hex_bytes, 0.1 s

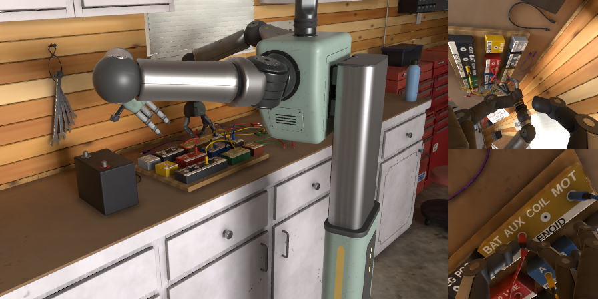R -127 570 1804, 5 100 2, 98 -5 17, 5, tips 0 -13 144, 23 77 145, 0 10 146, -23 78 145. L -289 368 1421, 0 64 77, -82 -44 36, 21, tips 0 20 128, 23 -102 129, 0 -18 130, -23 -102 129. Base. Camera 658, -1 33 94, 100 2 0

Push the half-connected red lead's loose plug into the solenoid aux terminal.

80D8057E4800800800F528008008008008008008008147F6800800800800800800800800800D6B800800800800800800800800800800800800800800800
